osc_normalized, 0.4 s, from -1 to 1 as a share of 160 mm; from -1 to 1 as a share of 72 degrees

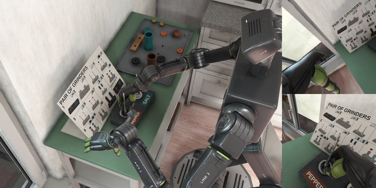R 529 54 857, -5 38 -92, 96 26 5, 9, tips 15 29 124, 15 61 126, 6 44 65, -10 41 58, -21 41 52. L 475 369 1024, 0 0 -100, -100 0 0, 96, tips 15 12 123, 21 -106 124, 4 -106 125, -13 -107 122, -28 -104 102. Base. Camera 135 848 2085, 23 -58 -78, -93 -36 0

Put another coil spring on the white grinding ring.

[0.005, 0.005, 0.411, 0.000, 0.000, 0.000, 0.66, 0.000, 0.000, 0.000, 0.001, 0.013, -0.001, 0.000, 0.001, 0.040, 0.001, -0.004, 0.023, -0.003, -0.003, 0.018, 0.000, 0.000, 0.000, 0.000, 0.000, 0.000, -1.00, 0.000, 0.000, 0.000, 0.000, 0.000, 0.000, 0.000, 0.000, 0.000, 0.000, 0.000, 0.000, 0.000, 0.000, 0.000, 0.000, 0.000, 0.000]
